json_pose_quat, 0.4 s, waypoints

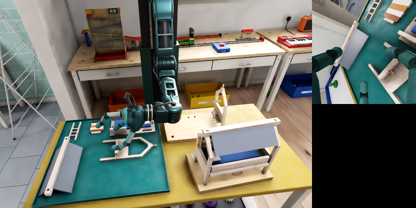R 501 -254 106, 0 -82 -57, 0 57 -82, 93, tips 0 -55 153, 47 27 153, -47 27 153. Base. Camera 1014 -121 619, -79 6 -61, 11 99 -4
{"arm": {"position": [0.501, -0.254, 0.106], "rotation": [0.002, 0.000, 0.886, -0.464], "gripper": 0.093, "thumb": [0.000, -0.055, 0.153], "index": [0.047, 0.027, 0.153], "middle": [-0.047, 0.027, 0.153]}, "base": [0.000, 0.000, 0.000]}

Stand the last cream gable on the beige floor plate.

{"arm": {"position": [0.500, -0.254, 0.054], "rotation": [-0.001, -0.001, 0.887, -0.461], "index": [0.047, 0.028, 0.153], "middle": [-0.047, 0.028, 0.153]}}
